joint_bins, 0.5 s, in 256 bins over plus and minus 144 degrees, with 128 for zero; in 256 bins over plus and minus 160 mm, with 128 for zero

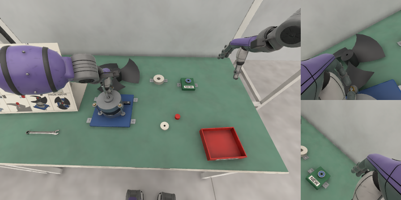R joints 100 66 -88 105 69 -56 33, 528 -265 209, 0 0 -100, 97 23 0, 96, tips 15 -12 123, 21 106 124, 4 106 125, -13 107 122. L joints 95 57 -103 115 39 -65 89, 477 214 89, -4 -6 -100, -97 -25 6, 6, tips 17 -32 107, 18 -62 108, 6 -44 73, -10 -40 65. Torso joints 504. Base. Head 4 55. Camera 114 6 538, 57 4 -82, 8 -100 0

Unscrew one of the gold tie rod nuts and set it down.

128 128 128 128 128 128 128 255 128 128 128 128 128 128 128 128 128 128 128 128 138 130 117 119 160 154 69 15 128 128 128 128 128 128 128 128 128 128 128 128 127 128 128 128 128 128
